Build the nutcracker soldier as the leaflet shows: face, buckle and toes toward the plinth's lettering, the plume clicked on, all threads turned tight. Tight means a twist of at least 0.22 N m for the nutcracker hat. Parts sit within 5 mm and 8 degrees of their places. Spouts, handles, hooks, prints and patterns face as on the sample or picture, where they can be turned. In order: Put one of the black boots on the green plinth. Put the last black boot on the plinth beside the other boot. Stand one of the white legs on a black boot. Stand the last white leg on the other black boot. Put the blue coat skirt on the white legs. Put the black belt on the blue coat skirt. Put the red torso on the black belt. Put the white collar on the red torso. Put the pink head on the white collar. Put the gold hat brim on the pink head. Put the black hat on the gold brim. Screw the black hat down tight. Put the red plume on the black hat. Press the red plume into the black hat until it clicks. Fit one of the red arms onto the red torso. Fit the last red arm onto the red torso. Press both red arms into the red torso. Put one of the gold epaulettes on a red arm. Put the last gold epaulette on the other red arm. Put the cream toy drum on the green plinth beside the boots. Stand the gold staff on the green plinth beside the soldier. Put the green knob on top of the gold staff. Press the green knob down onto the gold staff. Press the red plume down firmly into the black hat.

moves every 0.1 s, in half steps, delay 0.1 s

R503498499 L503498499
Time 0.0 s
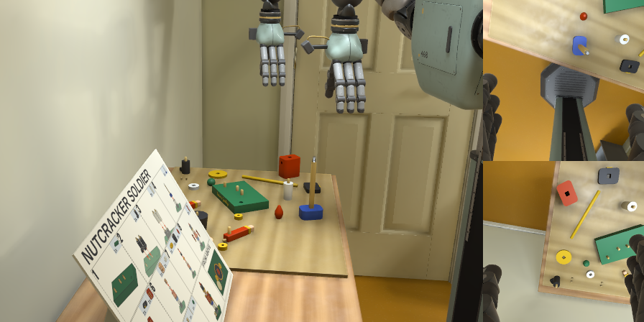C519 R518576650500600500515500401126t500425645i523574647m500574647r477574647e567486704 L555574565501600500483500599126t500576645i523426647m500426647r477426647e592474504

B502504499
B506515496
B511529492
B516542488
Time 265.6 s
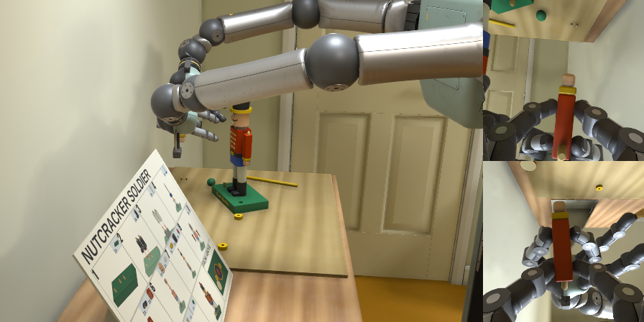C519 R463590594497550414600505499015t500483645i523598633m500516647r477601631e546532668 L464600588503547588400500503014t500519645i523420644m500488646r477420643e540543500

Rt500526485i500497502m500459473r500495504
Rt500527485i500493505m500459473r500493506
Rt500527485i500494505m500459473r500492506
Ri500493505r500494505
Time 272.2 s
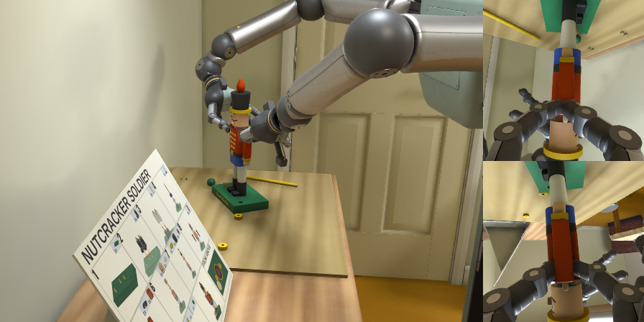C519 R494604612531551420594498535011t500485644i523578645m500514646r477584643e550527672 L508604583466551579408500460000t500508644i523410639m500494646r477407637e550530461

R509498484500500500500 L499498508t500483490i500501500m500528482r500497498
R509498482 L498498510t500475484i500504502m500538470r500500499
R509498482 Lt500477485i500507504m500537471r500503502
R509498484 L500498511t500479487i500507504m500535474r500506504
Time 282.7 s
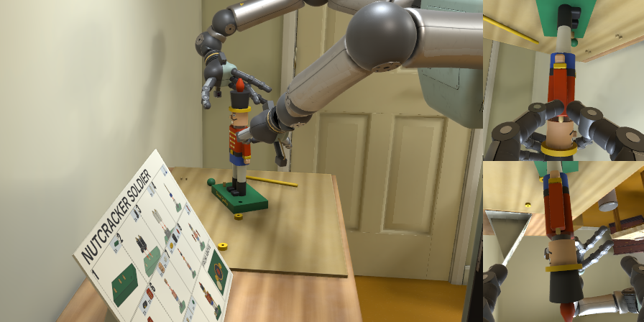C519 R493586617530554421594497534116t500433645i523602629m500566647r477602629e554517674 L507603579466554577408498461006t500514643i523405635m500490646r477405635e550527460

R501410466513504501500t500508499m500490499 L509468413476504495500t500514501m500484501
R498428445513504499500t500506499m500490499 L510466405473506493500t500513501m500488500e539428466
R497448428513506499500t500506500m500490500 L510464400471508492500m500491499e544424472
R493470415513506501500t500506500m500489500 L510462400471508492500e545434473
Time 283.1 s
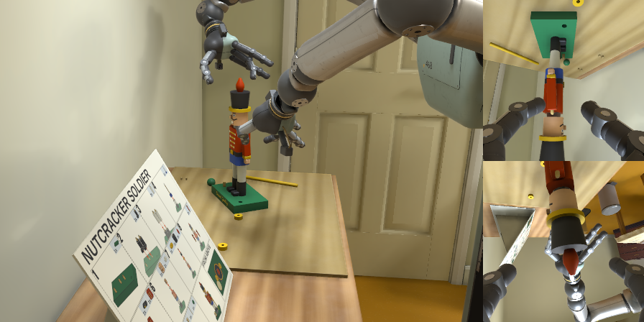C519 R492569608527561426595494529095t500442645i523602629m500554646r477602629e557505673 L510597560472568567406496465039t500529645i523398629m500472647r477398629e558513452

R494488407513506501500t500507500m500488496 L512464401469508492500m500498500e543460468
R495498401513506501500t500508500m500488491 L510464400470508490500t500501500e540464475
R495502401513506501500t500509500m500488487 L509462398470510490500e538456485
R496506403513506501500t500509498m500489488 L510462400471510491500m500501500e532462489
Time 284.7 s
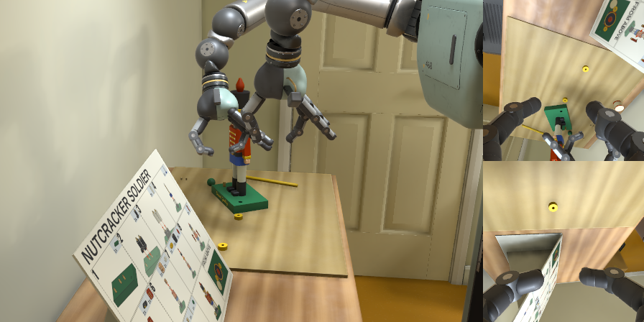C519 R489607545512586451599490505032t500473629i523602630m500523631r477602630e534517633 L515579505496597525401500485046t500533645i523398629m500469647r477398629e578492443

R505590465511508504500i500501499
R505588465512510503500
R505586465512510503500
R505584465511508504500
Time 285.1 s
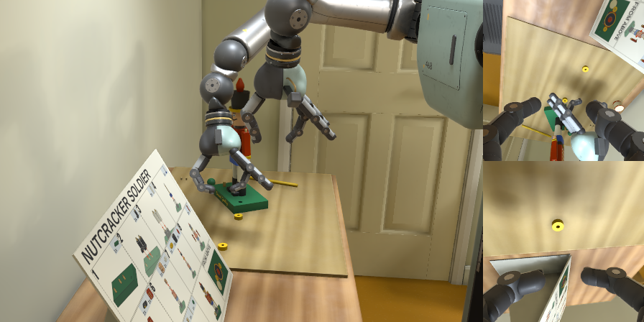C519 R490624538507590457600491499032t500474629i523601630m500524631r477601630e531524625 L515579505496597525401500485046t500533645i523398629m500469647r477398629e578492443

R504580469509506504500
R504572474507506503500
R505558478506506502500
R503538486503504503500
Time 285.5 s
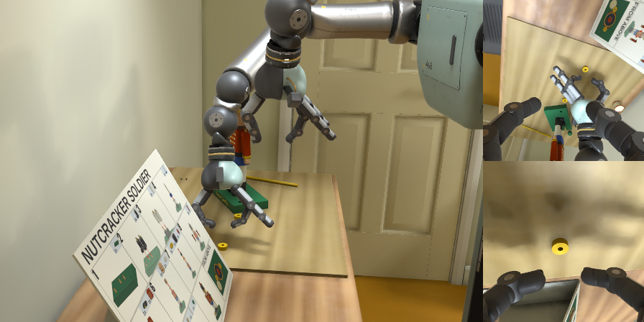C519 R490641532504593463600493494032t500474629i523601630m500524631r477601630e531535612 L515579505496597525401500485046t500533645i523398629m500469647r477398629e578492443

R502520494
R503510499
hold
hold
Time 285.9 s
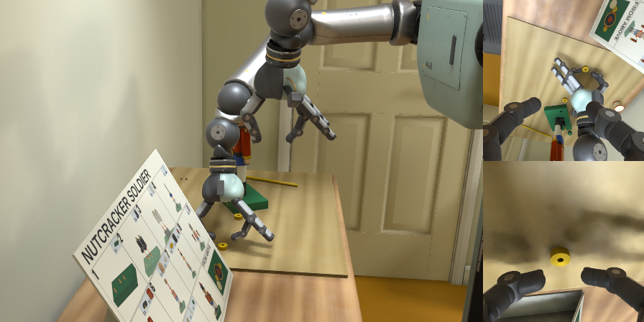C519 R491646530503593464600494493032t500474629i523601630m500524631r477601630e531540608 L515579505496597525401500485046t500533645i523398629m500469647r477398629e578492443

hold
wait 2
R501496507 L502498505
hold
R500498504
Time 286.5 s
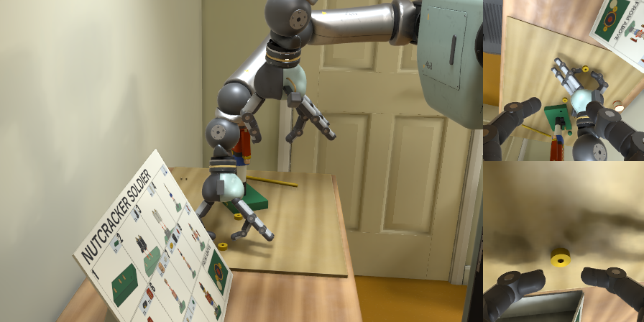C519 R490646531502593464600495493032t500474629i523601630m500524631r477601630e531540609 L515579505496597525401500485046t500533645i523398629m500469647r477398629e578492443

L503498503
hold
hold
R504502501
R504510501i500501499
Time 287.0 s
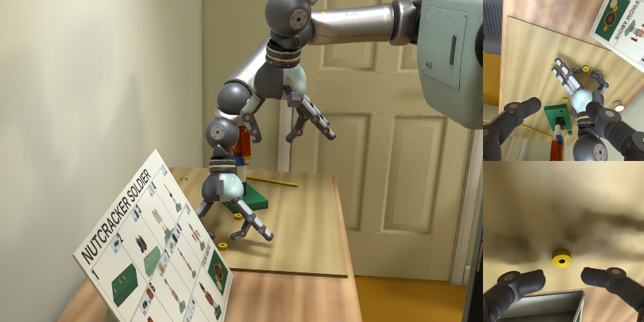C519 R490646531503593464600494493032t500474629i523601630m500524631r477601630e531540609 L515579505496597525401500485046t500533645i523398629m500469647r477398629e578492443

R504518501t500501500m500498500r500501499
R501522503t500503499i500499501m500495498r500499500
R501518503t500503500i500502498m500497500r500501499
R504508501t500505500i500502498m500495500r500502498
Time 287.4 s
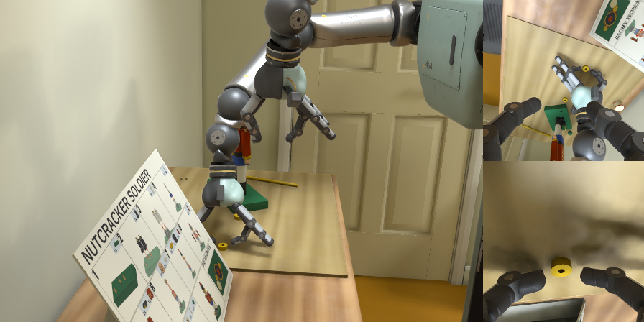C519 R490649531503593464600494493030t500475629i523601631m500522630r477600631e531542608 L515579505496597525401500485046t500533645i523398629m500469647r477398629e578492443

Rm500496501
R504502501m500496500
Rt500503500m500495500
Rt500503500m500495500
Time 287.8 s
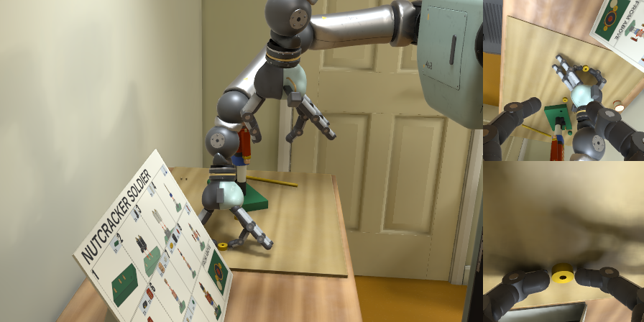C519 R490651531502593464600495493021t500479629i523601631m500517630r477599632e531543607 L515579505496597525401500485046t500533645i523398629m500469647r477398629e578492443

Rt500504500m500495500
Rt500499500m500499500
Rt500501499i500499500m500497498r500502498
Rt500502498i500496503m500495496r500498502
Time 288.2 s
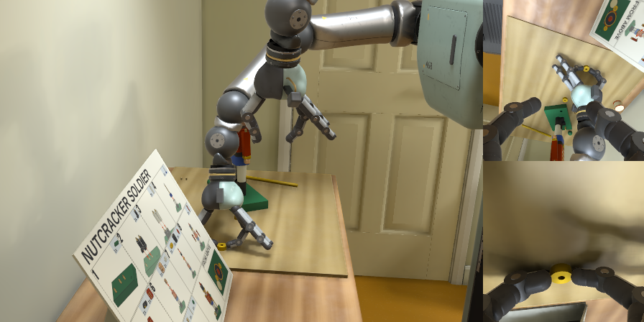C519 R490651531502593464600495493017t500480629i523601631m500515631r477599632e531543607 L515579505496597525401500485046t500533645i523398629m500469647r477398629e578492443

Ri500493506r500495504
R500496504t500504499i500492507m500494498r500493505
R499488508i500491507r500493505
R492476520r500494504
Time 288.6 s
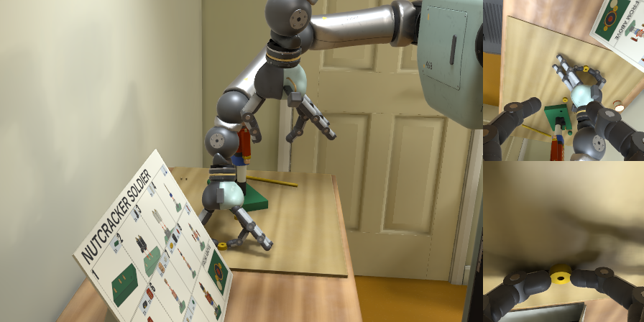C519 R490650531503593464600493493016t500480628i523597634m500514630r477593637e531542608 L515579505496597525401500485046t500533645i523398629m500469647r477398629e578492443

R484464534t500504499i500493505r500493504
R473456550500498500500t500504499i500496503
R465452561500496500500t500503499i500499501m500497499r500497502e498466527
R460454568500496500500i500502498r500499500e496466526
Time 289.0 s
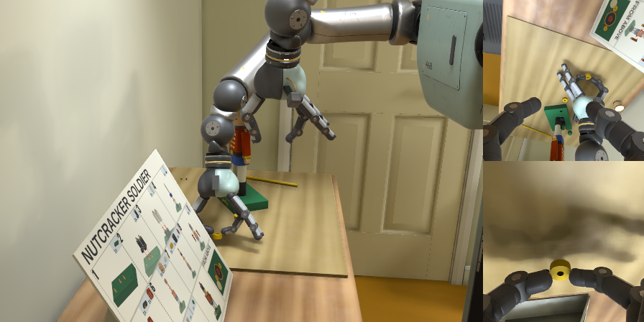C519 R487644537503593464600494493015t500481629i523590639m500513630r477587641e531538613 L515579505496597525401500485046t500533645i523398629m500469647r477398629e578492443

R454456572500496500500t500502499i500505497r500502499
R450458575500496500500r500503498
R450460575500496500500
R450460577500496500500i500505496r500503498
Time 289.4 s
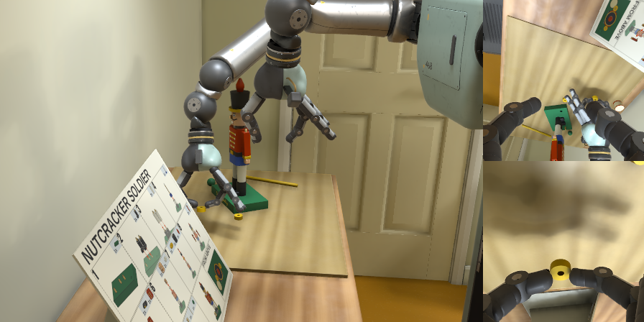C519 R476634552504593464600494496015t500481629i523591639m500513631r477587641e531531619 L515579505496597525401500485046t500533645i523398629m500469647r477398629e578492443

R450458577500496500500
R450458575500496500500
R456462573500496500500
R459460574502496501500
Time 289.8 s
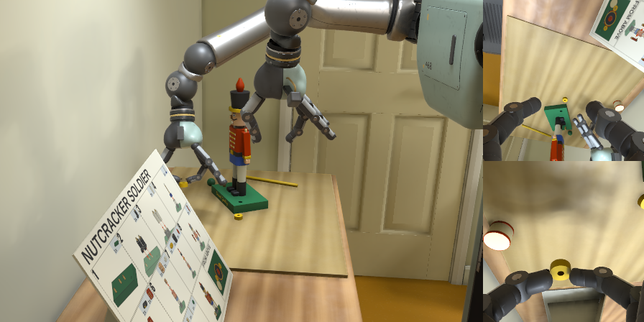C519 R465626569505593464600494499015t500481629i523592638m500513631r477590639e531528622 L515579505496597525401500485046t500533645i523398629m500469647r477398629e578492443

R464456578502494501500
R476452581
R493454581500496500500
R509454584501496498500e503482529
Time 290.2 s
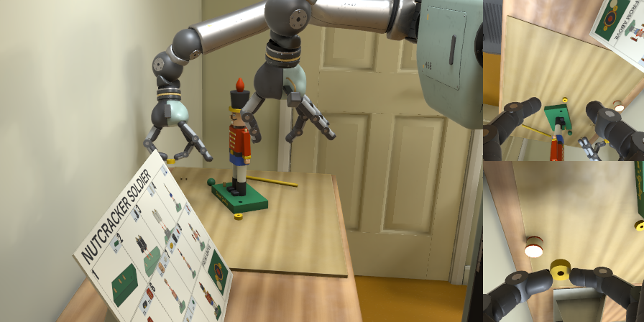C519 R456617585506593465600494503015t500481629i523592638m500513631r477590639e531526623 L515579505496597525401500485046t500533645i523398629m500469647r477398629e578492443

R527454584501496498500e507480542
R539454580500496500500e512480556
R546454579500496500500e518474568
R549454576501496498500t500503499i500502498m500496498r500498501e521472565
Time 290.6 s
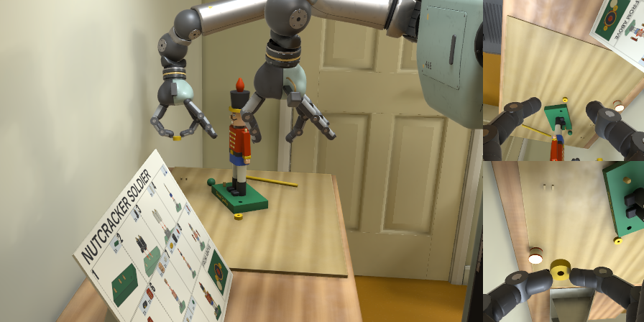C519 R461606605508593465600494506015t500481629i523592638m500513631r477590639e535518639 L515579505496597525401500485046t500533645i523398629m500469647r477398629e578492443

R550458574501494498500i500501499m500495498r500496502e523478557
R551458572m500494497r500495503e525482555
R553456573501496498500i500502499m500495498r500496503e531474556
R556460559501494498500m500496498r500498501
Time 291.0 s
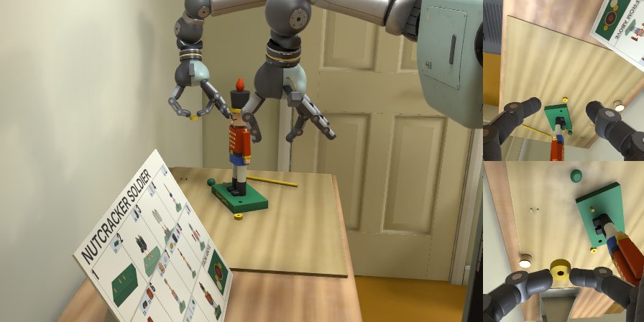C519 R470598619509593465599494509014t500481629i523590639m500513631r477587640e540514651 L515579505496597525401500485046t500533645i523398629m500469647r477398629e578492443

R563466541m500497498
R566480507500496500500t500502499i500503498r500502498
R564494474500494500500i500503498r500504498
R556508447i500503498r500505498
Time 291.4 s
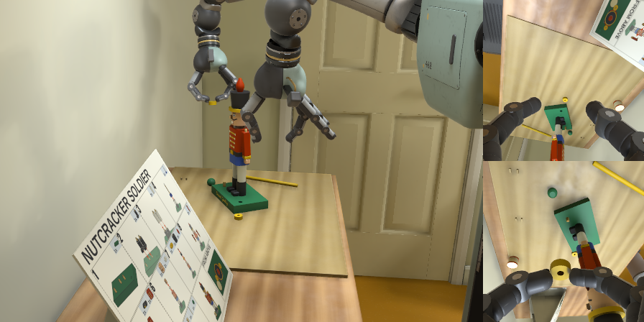C519 R482591628510593466599494512015t500481629i523592638m500513631r477585641e550508666 L515579506496597525401500485046t500533645i523398629m500469647r477398629e578492443

R543516431501496498500m500497499r500504498
R534520432
R526516441498498499500i500501499r500502498
R521510459r500501499
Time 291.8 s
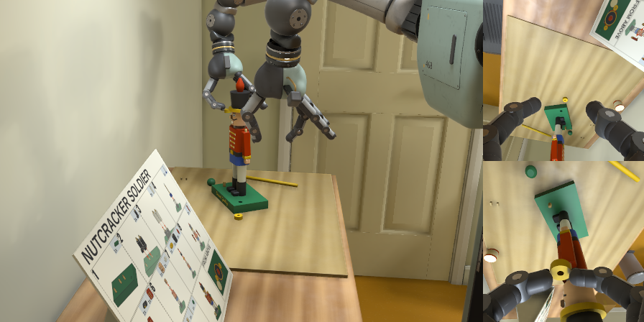C519 R493595614512593466599493515015t500481629i523595636m500513631r477590639e552511670 L515579505496597525401500485046t500533645i523398629m500469647r477398629e578492443

R513504477
R508502490
hold
hold
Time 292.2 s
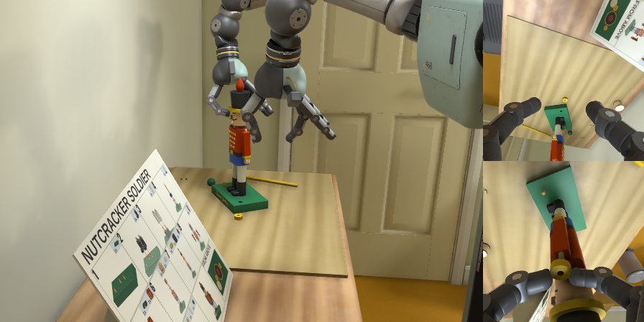C519 R495596609512593466599493516015t500481629i523593638m500513631r477591638e552512670 L515579506496597525401500485046t500533645i523398629m500469647r477398629e578492443

hold
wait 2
R503498497
hold
hold
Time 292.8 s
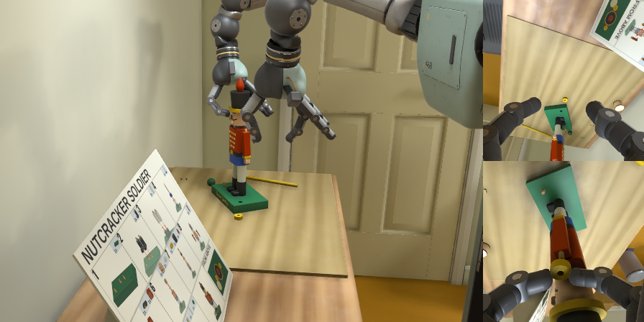C519 R495596609512593466599493516015t500481629i523592638m500513631r477591638e551512670 L515579506496597525401500485046t500533645i523398629m500469647r477398629e578492443

hold
R504500500502500501500t500504498i500504497m500494497
R504500500506500502500t500507496i500502498m500490494r500497502
R504500500509498504500t500509495i500499500m500487492r500494504
R504500500511498504500i500497502r500493504
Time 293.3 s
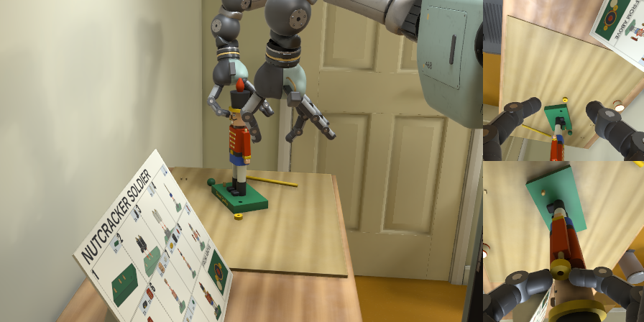C519 R495596609512594467599493515014t500481629i523593637m500513631r477591638e551512669 L515579506496597525401500485046t500533645i523398629m500469647r477398629e578492443

R503500499511500504500t500510495m500486492r500493504
R503500499509500504500i500501500r500495503
R504500500509500504500i500501499r500495503e495484485
R504500500509500504500e496486488
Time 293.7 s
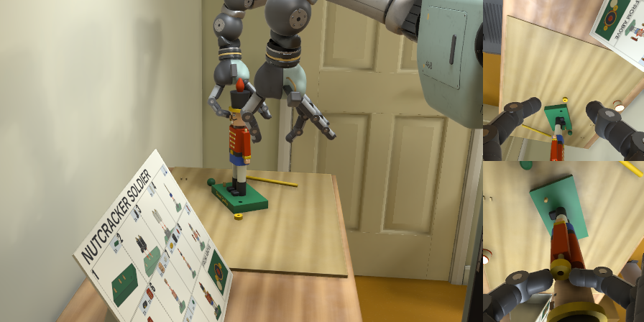C519 R495597609509597475599495516014t500481629i523588641m500513631r477583643e551509667 L515579505496597525401500485046t500533645i523398629m500469647r477398629e578492443

R504502500507500503500i500499500m500486493
R504506500t500509495i500496502r500499500
R502510501
R502514501i500495503m500487492
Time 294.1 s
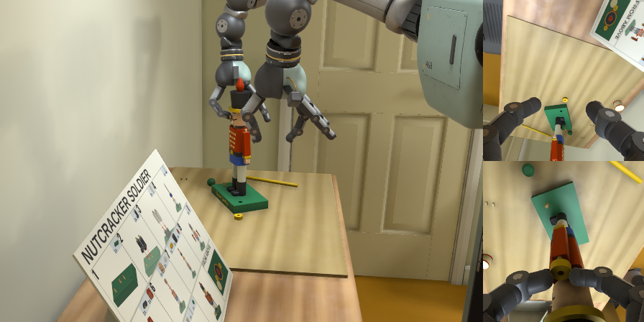C519 R496598609507598480599496516014t500481629i523587641m500513631r477580645e550508666 L515579505496597525401500485046t500533645i523398629m500469647r477398629e578492443

R504514501t500510494i500495502m500484490r500498500
R504514501t500512494i500496502m500482489
Rt500514492i500497501m500479486
Rt500516490i500497501m500476484
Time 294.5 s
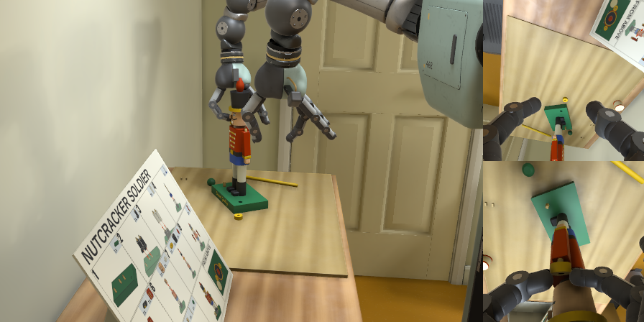C519 R495599609507598479599496516014t500481629i523581644m500513630r477578645e550509666 L515579505496597525401500485046t500533645i523398629m500469647r477398629e578492443

R504512501t500518489m500474482
Ri500498501m500473481
R504510501
R504508501
R504506501
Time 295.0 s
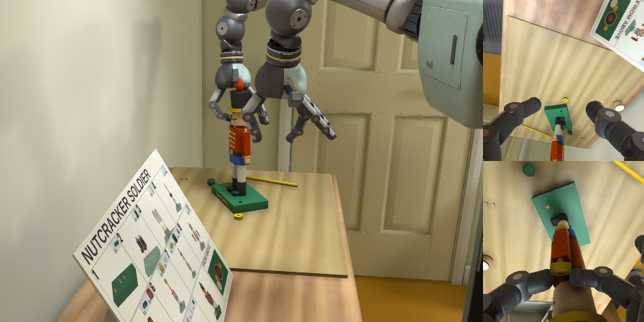C519 R495599609507598479599497516014t500481629i523578645m500513630r477577645e550509666 L515579505496597525401500485046t500533645i523398629m500469647r477398629e578492443

R504504501
R503502503
R503500503
R502500505
R501500507m500474482
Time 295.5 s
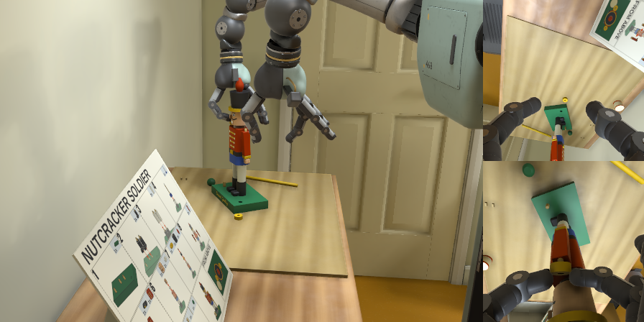C519 R495599609507598479599496516014t500481629i523578645m500513631r477577645e550509666 L515579505496597525401500485046t500533645i523398629m500469647r477398629e578492443

R501500507
Rt500517489m500476483
hold
Rt500516490m500476484
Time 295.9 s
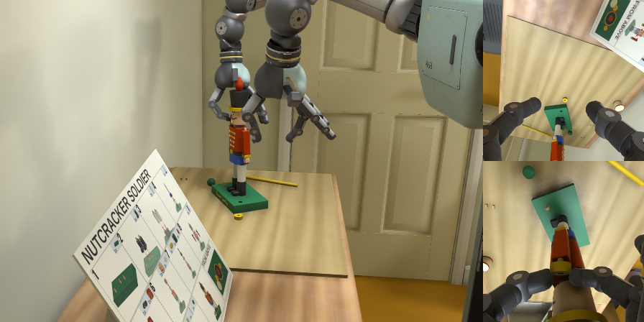C519 R495599610507598479599496516014t500481629i523578645m500513631r477577645e550509666 L515579505496597525401500485046t500533645i523398629m500469647r477398629e578492443

Rm500477484
hold
Rm500477485
hold
R502498501496500500500
R502498501489500500500
R504498501481500499500t500514491i500499500m500479487
R504498501477500499500t500511493i500498501m500485491r500499501
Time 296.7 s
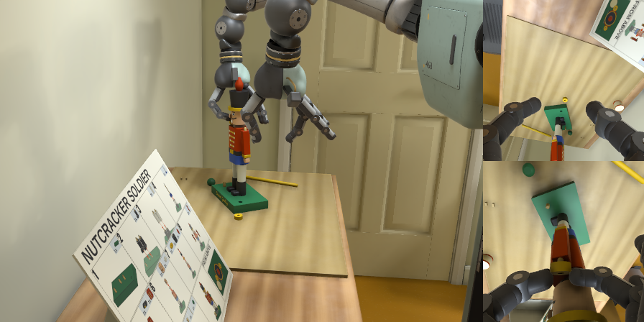C519 R495599610507597476599496516014t500481629i523578645m500513631r477577645e551510668 L515579505496597525401500485046t500533645i523398629m500469647r477398629e578492443

R503496499475498498500t500508495m500488494r500498501
R504498500475498498500m500489494r500499501
R504498500475500498500
R503498499472500500500i500501499m500487493r500501500
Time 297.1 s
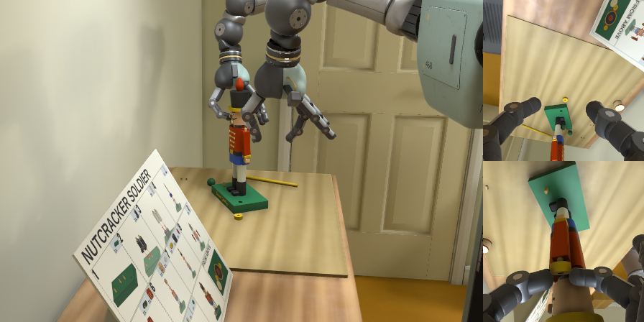C519 R495599610509591459599498517014t500481629i523576646m500513631r477576646e555515675 L515579506496597525401500485046t500533645i523398629m500469647r477398629e578492443

R502498501475500498500m500488493
R504498501475500498500t500509495m500485492
R503498499475500498500m500487492
R503498499478500500500t500508496m500488493
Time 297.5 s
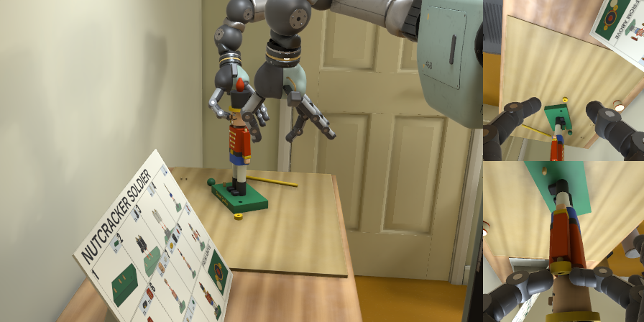C519 R496598610510581442599500517014t500481629i523577645m500513631r477577645e559521680 L515579506496597525401500485046t500533645i523398629m500469647r477398629e578492443

R503500499485500500500
R503502499492500499500
hold
R503502497t500509495m500485491
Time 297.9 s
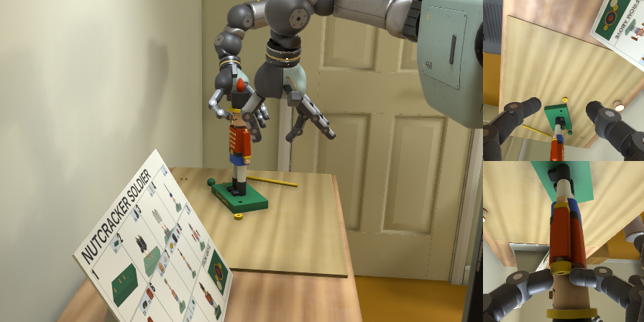C519 R495598609510573433599502517014t500481629i523577645m500513631r477577645e561524683 L515579506496597525401500485046t500533645i523398629m500469647r477398629e578492443

Rt500511494m500483490
Rt500512493m500481488
Rt500514492m500479486
Rt500515491m500477484
Rt500516490m500476483
R504504500
hold
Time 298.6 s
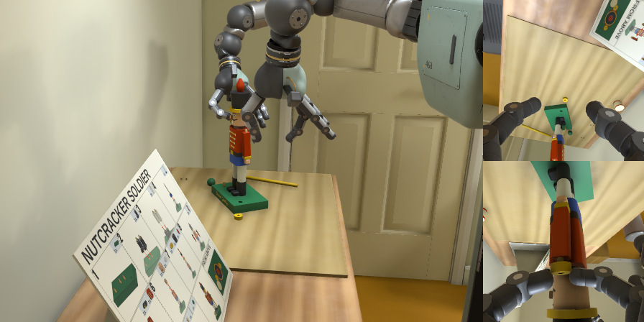C519 R495598609510573433599502517014t500482629i523577645m500513631r477577645e561524683 L515579506496597525401500485046t500533645i523398629m500469647r477398629e578492443

R503506497
R503506497
hold
R504506500
hold
hold
R503506497
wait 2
R505506498
